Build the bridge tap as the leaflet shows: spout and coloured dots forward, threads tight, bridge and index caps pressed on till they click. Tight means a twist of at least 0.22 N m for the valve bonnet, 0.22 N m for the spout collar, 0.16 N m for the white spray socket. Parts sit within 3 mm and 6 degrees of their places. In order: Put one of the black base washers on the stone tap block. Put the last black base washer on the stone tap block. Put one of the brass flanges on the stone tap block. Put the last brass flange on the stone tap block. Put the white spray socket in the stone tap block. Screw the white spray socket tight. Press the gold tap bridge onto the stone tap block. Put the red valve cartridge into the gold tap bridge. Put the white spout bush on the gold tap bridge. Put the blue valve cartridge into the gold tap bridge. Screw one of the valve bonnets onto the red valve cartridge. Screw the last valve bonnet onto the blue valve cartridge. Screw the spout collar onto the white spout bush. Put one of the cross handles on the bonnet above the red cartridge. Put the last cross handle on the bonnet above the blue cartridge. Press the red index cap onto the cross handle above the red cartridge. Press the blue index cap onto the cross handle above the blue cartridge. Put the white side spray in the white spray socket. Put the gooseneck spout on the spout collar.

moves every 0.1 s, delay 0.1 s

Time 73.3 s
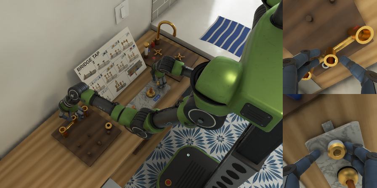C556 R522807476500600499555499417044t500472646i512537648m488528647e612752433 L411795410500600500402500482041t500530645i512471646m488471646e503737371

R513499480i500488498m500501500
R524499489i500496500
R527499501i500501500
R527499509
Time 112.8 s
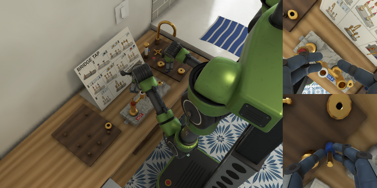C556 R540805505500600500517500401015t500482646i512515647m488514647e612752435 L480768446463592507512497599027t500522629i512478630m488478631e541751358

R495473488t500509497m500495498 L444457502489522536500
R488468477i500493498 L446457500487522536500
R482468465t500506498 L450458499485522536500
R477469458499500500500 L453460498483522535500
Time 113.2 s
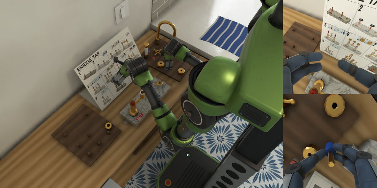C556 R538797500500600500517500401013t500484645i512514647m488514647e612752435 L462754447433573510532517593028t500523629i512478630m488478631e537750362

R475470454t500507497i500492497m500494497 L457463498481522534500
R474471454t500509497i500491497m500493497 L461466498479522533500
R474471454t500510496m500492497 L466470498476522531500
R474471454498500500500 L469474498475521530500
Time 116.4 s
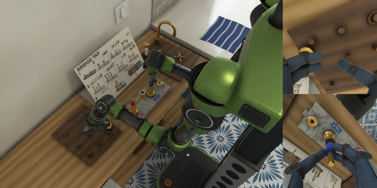C556 R513775458500600498516498401013t500484645i512514647m488513646e596750434 L443804394500600501409500460028t500523629i512478630m488478631e533751355

hold
hold
L501499500
hold
hold
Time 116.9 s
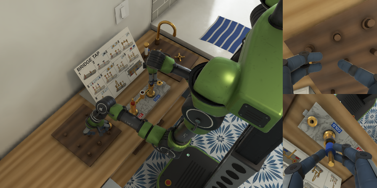C556 R513775458500600498516498401013t500484645i512514647m488513646e596750434 L443804393500600500408500460028t500523629i512478630m488478631e533751355

L501499501
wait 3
R502501500500501499500
R502503500
R501504500
R501505500
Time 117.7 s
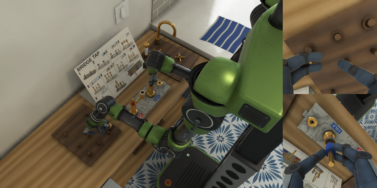C556 R513776459501600498516498401013t500484645i512514647m488513646e596750434 L443804393500600500408500460028t500523629i512478630m488478631e533751355

R501507500
R502509500
R502512500
R501514500
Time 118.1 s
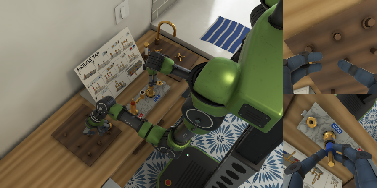C556 R513779459502600498516498401013t500484645i512514647m488513646e597750434 L443804393500600500408500460028t500523629i512478630m488478631e533751355

R501513500
R501511500
R501507500
hold
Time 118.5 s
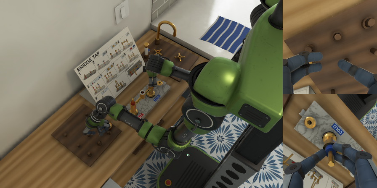C556 R513784459501600498516498401013t500484645i512514647m488513646e598750433 L443804393500600500408500460028t500523629i512478630m488478631e533751355

hold
R501500500t500505499i500494498m500496499
R501499500t500502500i500498500m500499500
R501498500t500499500i500501500m500501500
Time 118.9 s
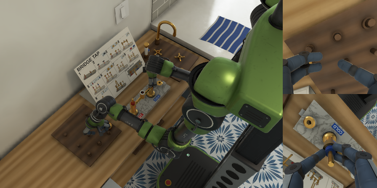C556 R513784459501600498516497401013t500483645i512514647m488513646e598750433 L443804393500600500408500460028t500523629i512478630m488478631e533751355

R501496500t500498500i500503500m500502500
R501487500t500497500i500504500m500504500
R501477499t500496500i500504500m500505500 L502499500
R501467499t500488500i500513500m500513500
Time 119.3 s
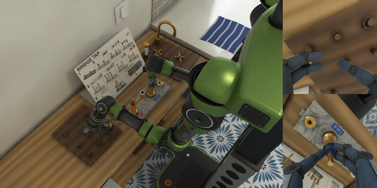C556 R513780459501600498516498401020t500480646i512518647m488517646e597750434 L443804393500600500408500460028t500523629i512478630m488478631e533751355

R503464501t500482500i500518500m500519500
R512472509500498500500t500486500
R522485518500497500500
R532503528500495500500
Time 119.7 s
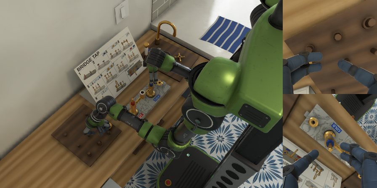C556 R516770461501600498517498402053t500464646i512534647m488534647e597750434 L443804393500600500408500460028t500523629i512478630m488478631e533751355

R539516534500494500500
R542524536501493500500
R543526537501493500500
R543527536501493500500
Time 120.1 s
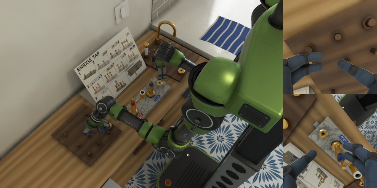C556 R528776472501600498524498403055t500464646i512536647m488536647e611752434 L443804393500600500408500460028t500523629i512478630m488478631e533751355

R542526537501494501500
R542527536501494501500
R542527536502493501500
R543527536502493501500
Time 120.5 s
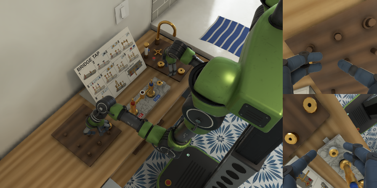C556 R543785485501600498532498405055t500463646i512536647m488536647e622752429 L443804393500600500408500460028t500523629i512478630m488478631e533751355

R543526536501493501500
R541526536501494501500
R538526533501494500500
R527527523502496500500
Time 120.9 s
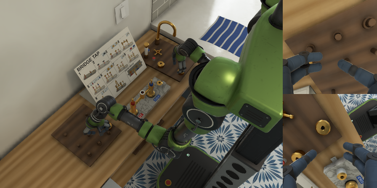C556 R559796499500600499540499408055t500463646i512536647m488536647e626752423 L443804393500600500408500460028t500523629i512478630m488478631e533751355

R515526512
R506518504501499500500
R503509501
hold
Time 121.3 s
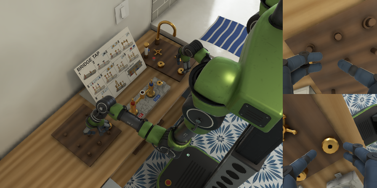C556 R562803503500600500542500409055t500463646i512536647m488536647e626751421 L443804393500600500408500460028t500523629i512478630m488478631e533751355

hold
hold
R500503499
R500507499
R500513499
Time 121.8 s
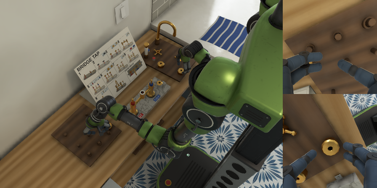C556 R562805502500600500542500409055t500463646i512536647m488536647e626751421 L443804393500600500408500460028t500523629i512478630m488478631e533751355

R500516499
R500516499
R500514500
R501509500
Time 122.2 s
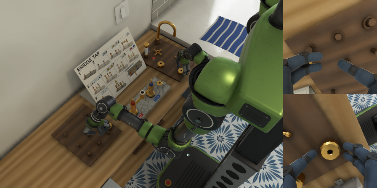C556 R562809502500600500542500409055t500463646i512536647m488536647e626751421 L443804393500600500408500460028t500523629i512478630m488478631e533751355

hold
hold
hold
Rt500504500i500495500m500496500
Rt500505500m500495500
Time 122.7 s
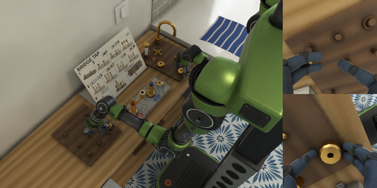C556 R562811502500600500542500409055t500464646i512536647m488536647e626751421 L443804393500600500408500460028t500523629i512478630m488478631e533751355

Rt500505500i500494499m500495500
Rt500505500i500494499m500495500
Rt500505500i500494500m500495500
Rt500505500i500495500m500495500
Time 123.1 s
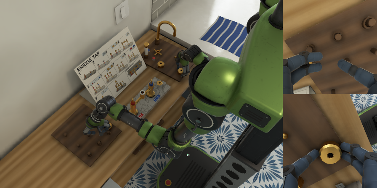C556 R562811502500600500542500409042t500470646i512528647m488529647e626751421 L443804393500600500408500460028t500523629i512478630m488478631e533751355

Rt500501500i500501500m500495500
Ri500501500m500499500
Rt500507498i500494499m500496499
Rt500514496i500489498m500492498
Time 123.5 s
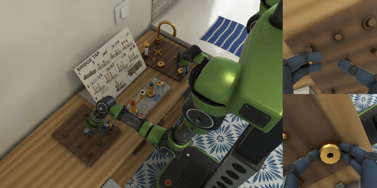C556 R562811502500600500542500409040t500471646i512528647m488527647e626751421 L443804393500600500408500460028t500523629i512478630m488478631e533751355

R500498499t500511497i500492498m500493498
R500488499t500511497i500491498m500492498
R499478497500499501500t500511497i500490498m500491498
R491471485500495501500t500512497
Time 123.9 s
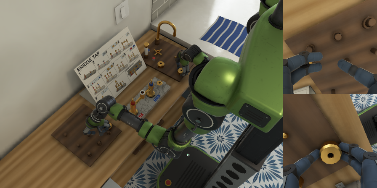C556 R562809502500600500542500409038t500473645i512527647m488527647e627751421 L443804393500600500408500460028t500523629i512478630m488478631e533751355

R481469470500490500500
R472470458500485500500t500513496i500488497m500489497
R468471452500483500500t500515496i500487497m500488497
R467472449500482500500t500516495i500486496m500487496
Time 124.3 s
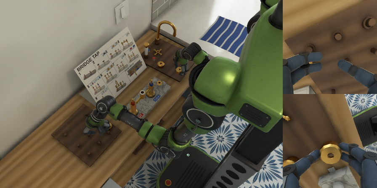C556 R555799492500600501553501415037t500473645i512527647m488527647e630751421 L443804393500600500408500460028t500523629i512478630m488478631e533751355

R466473449500482500500
R466473449499482500500
R466473449499482500500
R466473448499482501500
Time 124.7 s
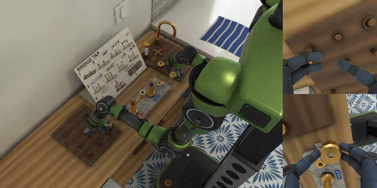C556 R542788473500600501572500431037t500473645i512527647m488527646e631751425 L443804393500600500408500460028t500523629i512478630m488478631e533751355

R465473448499482501500
R465473448499482500500
R465473448499482500500
R465473448499482500500
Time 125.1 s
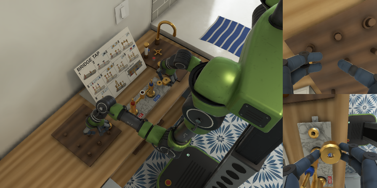C556 R531780457500600501584500446037t500473645i512527647m488527646e624752430 L443804393500600500408500460028t500523629i512478630m488478631e533751355

R466473449499482500500
R466473449499481500500
R465474450499482501500
R460479456499484501500
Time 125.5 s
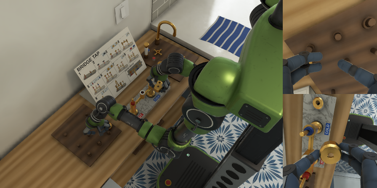C556 R518771439500600501594500466037t500473645i512527647m488527646e611752431 L443804393500600500408500460028t500523629i512478630m488478631e533751355

R454486464500488500500
R447496478500492500500
R443505489
R450508496
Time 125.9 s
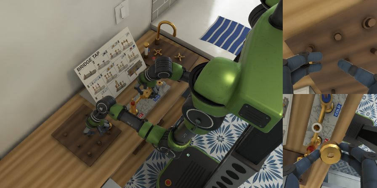C556 R499768427500600501598500479037t500473645i512527647m488527646e593749430 L443804393500600500408500460028t500523629i512478630m488478631e533751355

R461507499
R478504500
hold
hold
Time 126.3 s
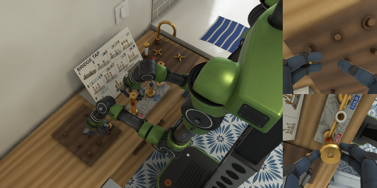C556 R488770427500600500598500480037t500473645i512527647m488527646e585747429 L443804393500600500408500460028t500523629i512478630m488478631e533751355

hold
hold
hold
hold
